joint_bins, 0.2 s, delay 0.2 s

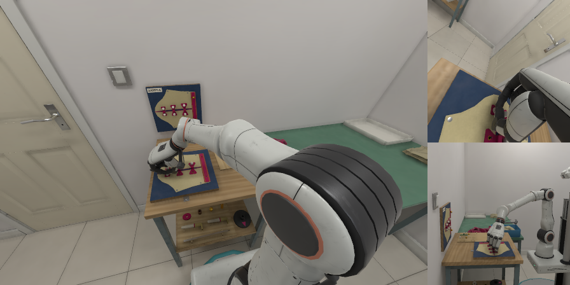R joints -17 -2 115 25 51 -96, 522 242 31, 17 -4 -98, 29 96 0, 0, tips 23 59 153, 28 73 154, 9 64 89, -14 61 80, -31 60 72. Torso joints 271. Base. Head -14 37. Camera 25 136 552, 78 -19 -60, -24 -97 0

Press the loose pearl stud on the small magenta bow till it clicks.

127 123 118 113 142 138 1 128 124 130 128 132 130 128 129 126 128 128 126 128 129 126 128 128 128 128 128 128
